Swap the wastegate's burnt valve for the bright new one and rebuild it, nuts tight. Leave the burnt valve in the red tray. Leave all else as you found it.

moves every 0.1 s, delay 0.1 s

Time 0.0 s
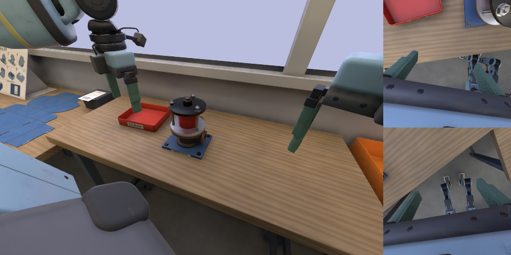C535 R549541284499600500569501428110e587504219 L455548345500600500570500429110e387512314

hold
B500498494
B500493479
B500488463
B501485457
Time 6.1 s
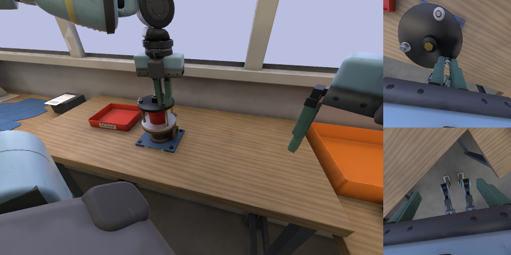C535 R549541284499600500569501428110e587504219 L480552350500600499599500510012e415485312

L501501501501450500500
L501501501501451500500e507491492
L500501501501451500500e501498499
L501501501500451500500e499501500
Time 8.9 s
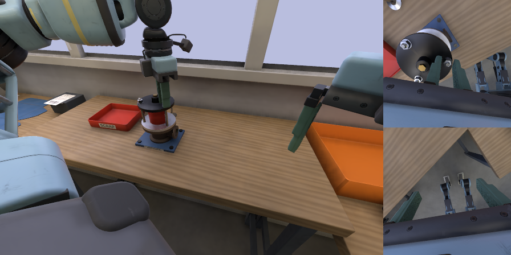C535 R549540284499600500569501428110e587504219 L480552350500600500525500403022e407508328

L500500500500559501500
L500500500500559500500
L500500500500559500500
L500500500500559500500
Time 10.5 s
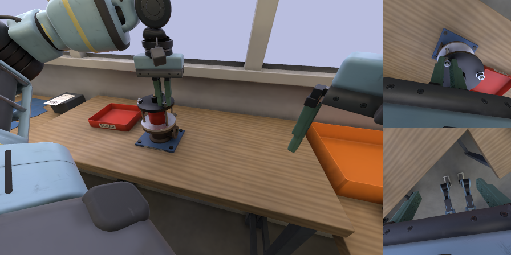C535 R549541284499600500569501428110e587504219 L480552350500600500401500483012e407513331

L499500500500441501500
L499500500500441501500
L499500500500441500500e500494497
L499500500500441500500
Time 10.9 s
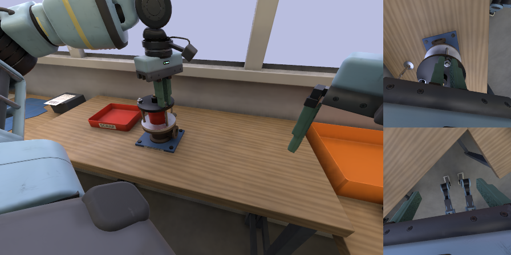C535 R549541284499600500569501428110e587504219 L480552350500600500452500412012e407510330

L499500500500441500500
L499500500500441500500
L499500500500441501500
L499499500500441501500
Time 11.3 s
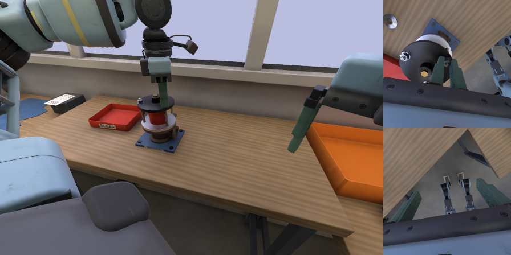C535 R549541284499600500569501428110e587504219 L480552350500600500539500408012e407506327

L499499500500441500500e501492495
L499499500500441500500
L499499500500441500500
L499499500500441500500
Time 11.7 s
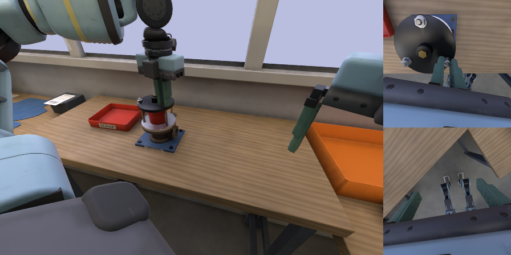C535 R549541284499600500569501428110e587504219 L480552350500600500596500473012e407502324

L499499500500442500500
L499499500500442500500
L499499500500441500500
L499499500500441501500
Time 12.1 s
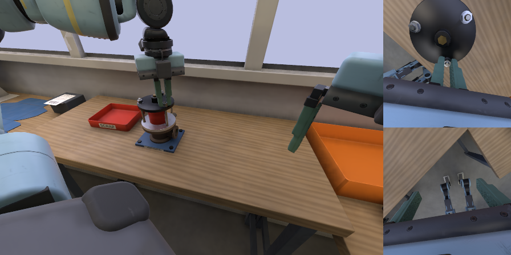C535 R549541284499600500569501428110e587504219 L480552350501600500581500558012e409495320

L499499500500441501500
L499499500500441500500
L499499500500441500500
L499499500500451501500
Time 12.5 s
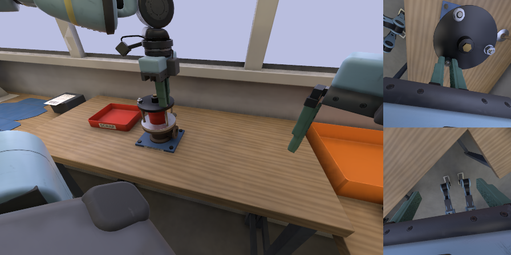C535 R549541284499600500569501428110e587504219 L480552350501600500505500600012e413486313

L499499500500469501500e504494495
L499499500501485501510
L499499500500495500500
L499499500500499500500
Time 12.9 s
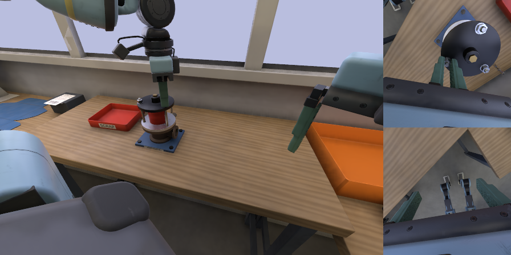C535 R549541284499600500569501428110e587504219 L479551350500600500475500597023e414484311

L500500500
hold
hold
hold
L500500500500525500500
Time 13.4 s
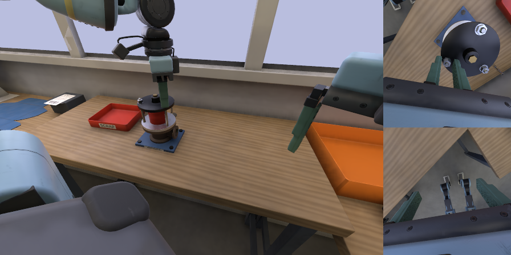C535 R549541284499600500569501428110e587504219 L479551350500600500475500597022e414484311

L500500500500550500500
L499501500500558500500
L500501500500558500500
L500500500500559500500
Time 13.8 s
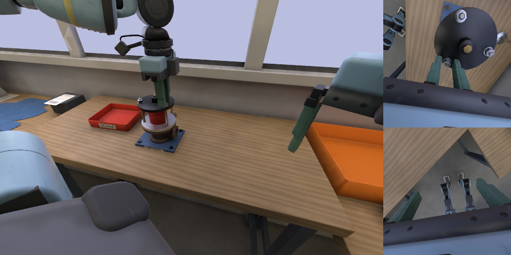C535 R549541284499600500569501428110e587504219 L479552350500600500544500590022e410493318

L500500500500559501500
L500500500500558501500
L500500500499558500500
L500500500499559500500
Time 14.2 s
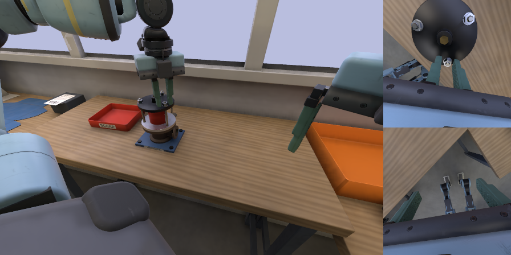C535 R549541284499600500569501428110e587504219 L480551350500600500598500522022e408501324

L500500500500559500500
L500500500500559500500
L500500500500559500500
L500500501500558500500
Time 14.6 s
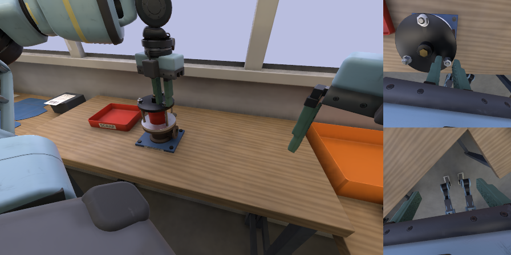C535 R549541284499600500569501428110e587504219 L480551350500600500577500437022e407506327

L500501500500558500500
L500500500500559500500
L500500500500559500500
L501500500500559500500
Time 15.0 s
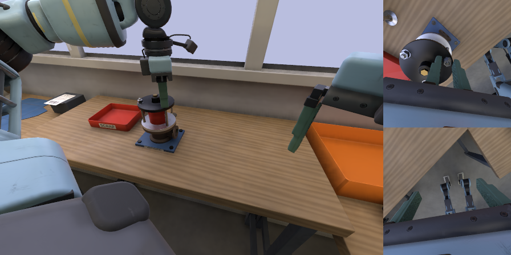C535 R549541284499600500569501428110e587504219 L480551350500600500499500400022e407510329

L500501500500559500500
L500500500500559500500
L500500500500559500500
L500500500500558500500e501509505
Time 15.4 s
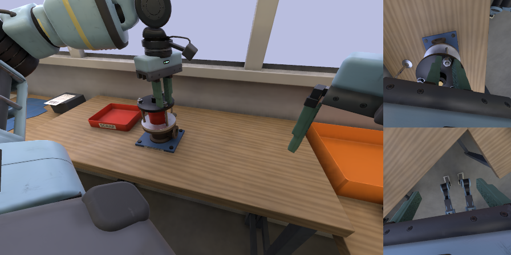C535 R549541284499600500569501428110e587504219 L480551350500600500421500439022e407512331

L500500500500557500500
L500500500500551500500
L500500500500541500478
L500500500500524500500
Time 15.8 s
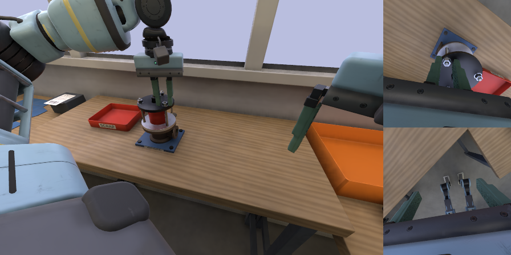C535 R549541284499600500569501428110e587504219 L480551350500600500401500514022e408515332

L500500500500504500500
L499500500500476500500
L500500500500453500500
L500500500500443500500
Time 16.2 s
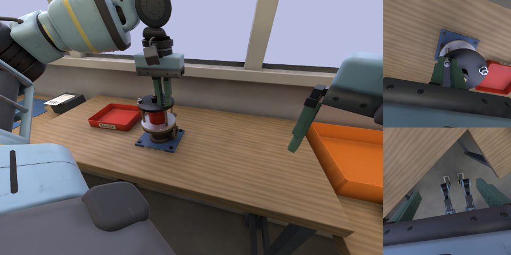C535 R549541284499600500569501428110e587504219 L480551350500600500400500502012e407514332

L500500500500441500500
L500500500500441500500e500496498
L499500500500441501500
L500500500500441501500
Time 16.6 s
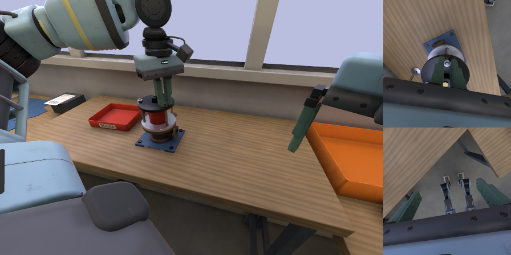C535 R549541284499600500569501428110e587504219 L480551350500600500436500423012e407512330

L500500500500441500500
L500500500500441500500
L500500500500442500500e500493496
L500500500500442500500
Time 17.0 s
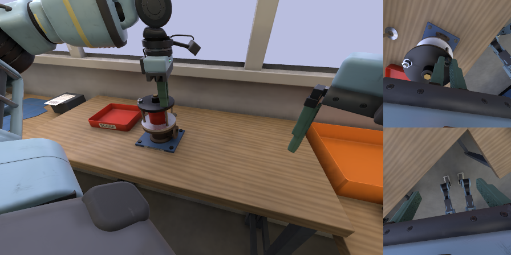C535 R549541284499600500569501428110e587504219 L480551350500600500520500402012e407508328

L500500500500441500500
L500500500500441500500
L500500500500441500500e501490494
L500500500500441500500
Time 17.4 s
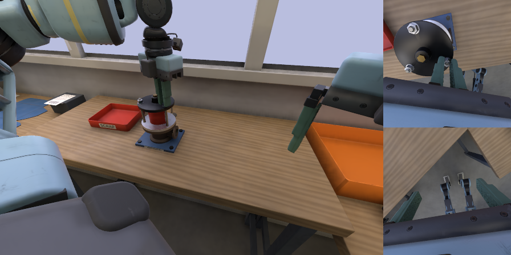C535 R549541284499600500569501428110e587504219 L480551350500600500589500454012e407504326

L500500500500441500500
L500499500500441500500
L500499500500441500500
L500499500500442500500
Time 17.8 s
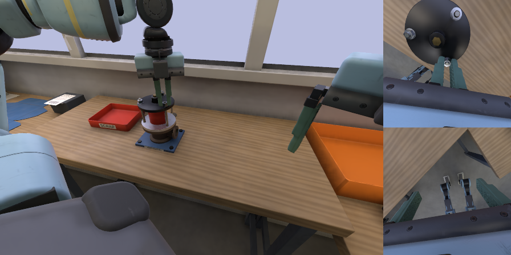C535 R549541284499600500569501428110e587504219 L480551350500600500591500541012e408497321

L500499500500442500500
L500499500500441501500
L500499500500443501500
L500499500500453500500
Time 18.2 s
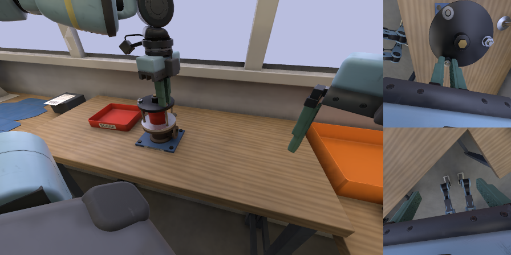C535 R549541284499600500569501428110e587504219 L480551350500600500525500597012e412489315

L500499500501466500510
L500499500501482500500
L500499500500494500500
hold
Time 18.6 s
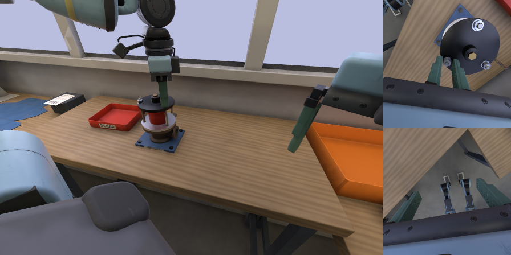C535 R549541284499600500569501428110e587504219 L480551350500600500482500598022e414485313

hold
hold
L500501500500525500500
L499501500500550500500
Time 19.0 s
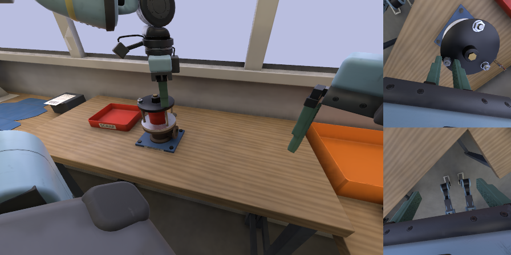C535 R549541284499600500569501428110e587504219 L480551350500600500487500599022e413487314

L499501500500558500500
L500500500500559500500
L500499500500559500500
L500500500500558500500
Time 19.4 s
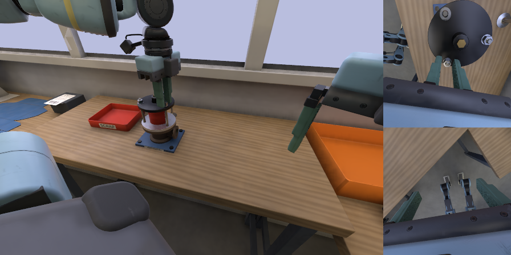C535 R549541284499600500569501428110e587504219 L480551350500600500569500573022e409496321

L500500500500558501500
L500500500500559501500
L500500500500559500500
L500501500500559500500
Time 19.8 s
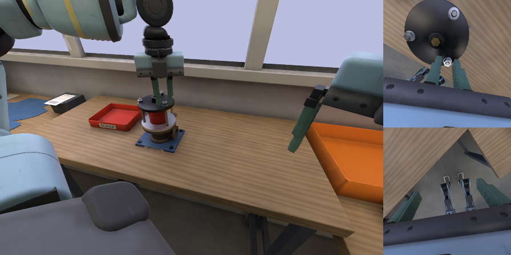C535 R549541284499600500569501428110e587504219 L480551350500600500600500492022e407503325

L500501500499559500500
L500500500499558500500
L500500500500558500500
L500500500500559500500
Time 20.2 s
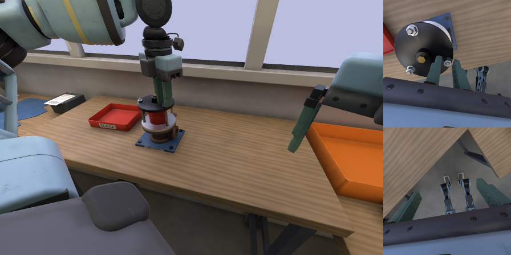C535 R549541284499600500569501428110e587504219 L480551350500600500556500417022e407508328

L500500500500559500500
L500500500500559500500
L500500500500559500500
L500500500500559500500
